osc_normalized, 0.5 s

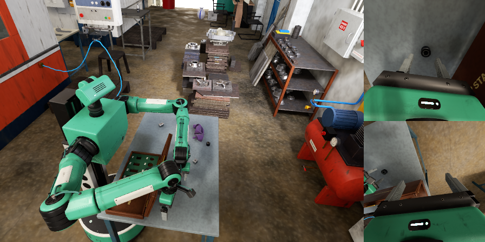R 591 -364 1079, 0 0 -100, 0 -100 0, 110. L 563 -58 858, -1 0 -100, -99 -11 1, 59. Base. Camera 728 -819 1899, -17 77 -62, 97 24 4

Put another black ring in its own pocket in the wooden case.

[0.000, 0.000, 0.000, 0.000, 0.000, 0.000, -1.00, -0.020, 0.004, -0.041, 0.000, 0.000, 0.000, -0.06, 0.000, 0.000, 0.000]
